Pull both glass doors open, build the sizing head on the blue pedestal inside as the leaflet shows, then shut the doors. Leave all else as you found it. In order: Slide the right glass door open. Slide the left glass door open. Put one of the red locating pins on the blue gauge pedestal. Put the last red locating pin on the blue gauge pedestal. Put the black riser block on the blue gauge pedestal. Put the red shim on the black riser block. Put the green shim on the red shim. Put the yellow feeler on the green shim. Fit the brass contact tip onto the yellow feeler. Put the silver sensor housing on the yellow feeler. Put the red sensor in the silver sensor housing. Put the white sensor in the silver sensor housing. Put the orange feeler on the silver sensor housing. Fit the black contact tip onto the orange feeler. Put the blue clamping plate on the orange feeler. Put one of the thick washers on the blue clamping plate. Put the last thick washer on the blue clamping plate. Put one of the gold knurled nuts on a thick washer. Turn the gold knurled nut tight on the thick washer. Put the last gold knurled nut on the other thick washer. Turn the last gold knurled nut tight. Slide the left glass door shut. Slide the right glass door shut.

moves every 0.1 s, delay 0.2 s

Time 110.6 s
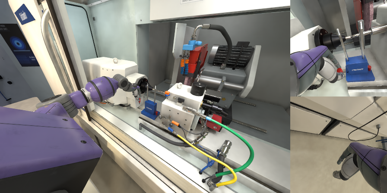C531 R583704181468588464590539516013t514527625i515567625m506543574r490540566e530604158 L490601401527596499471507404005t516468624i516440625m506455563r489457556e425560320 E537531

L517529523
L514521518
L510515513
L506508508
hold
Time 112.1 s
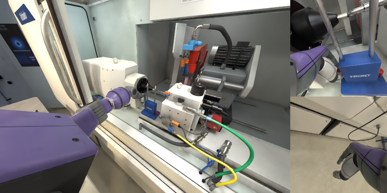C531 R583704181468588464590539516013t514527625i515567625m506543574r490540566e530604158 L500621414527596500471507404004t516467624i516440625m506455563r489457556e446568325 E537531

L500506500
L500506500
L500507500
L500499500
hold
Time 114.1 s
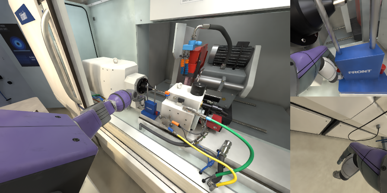C531 R583704181468588464590539516013t514527625i515567625m506543574r490540566e530604158 L500626414526597499472507404004t516467624i516440625m506455563r489457556e449570325 E537531

Lt501487496i502513495
Lt501494498i501506498
Lt500501500i500499500
hold
Lt500502500i500499500
Lt500502500i500498500
L501500500t500504500i499496500
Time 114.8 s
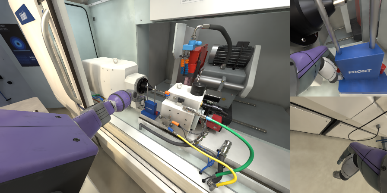C531 R583704181468588464590539516013t514527625i515567625m506543574r490540566e530604158 L499626414526597499472507404007t516469624i516438625m506455563r489457556e449570324 E537531

Lt500504500
Lt501505500i500498500
hold
hold
Lt502503501
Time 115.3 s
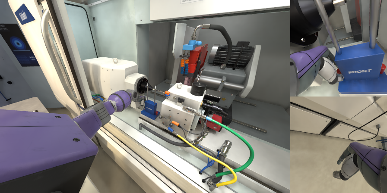C531 R583704181468588464590539516013t514527625i515567625m506543574r490540566e530604158 L500626414526597499472507404012t515472623i516435625m506455563r489457556e449570324 E537531

Lt502503501
L498491496
L495479492t502503501
L488469484t503503501
L481465475500500499500
L477463471t500499500i500499500m500501504r500501503
L478459471t498498500i499499500m500502507r501502506
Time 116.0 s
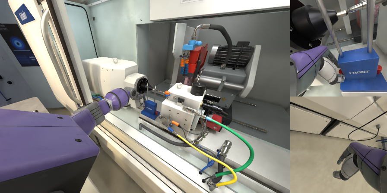C531 R583704181468588464590539516013t514527625i515567625m506543574r490540566e530604158 L497618410526597500472507404015t517475624i516435625m506455563r489457556e435567322 E537531

L483455476m500502508r501503507
L487451482m500500504r500501506
L490449487m500499504r500501504
L491448489m500500502r500500503
L491447490m500500502
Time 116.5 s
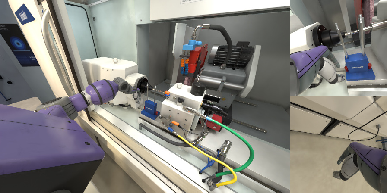C531 R583704181468588464590539516013t514527625i515567625m506543574r490540566e530604158 L488596397527596500472508404013t515473624i515433625m506457571r490460564e418555317 E537531

L492447490m500500502
L493451490
L493455491
L494463492e499489501
L495470494e499489501
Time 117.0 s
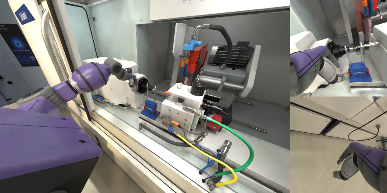C531 R583704181468588464590539516013t514527625i515567625m506543574r490540566e530604158 L484569392527596500472508404013t515473624i515433625m507457574r490460566e414546316 E537531

L497481496e501493502
L499493499
hold
hold
hold
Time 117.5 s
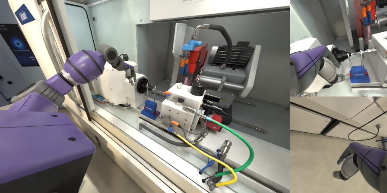C531 R583704181468588464590539516013t514527625i515567625m506543574r490540566e530604158 L482559390527596500472507404013t515473624i515433625m507457574r490460566e414543316 E537531

hold
B499500501
B492499508
B481496520
B468493535
B457491547
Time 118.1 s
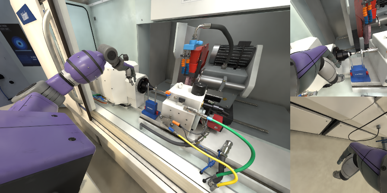C532 R583704180468588464590540516013t514527625i515567625m506543574r490540566e530603157 L482559390527596499472507404013t515473624i515433625m507457574r490460566e413543315 E537531

B447489556
B441487563
B436485568
B434484571
B434484571
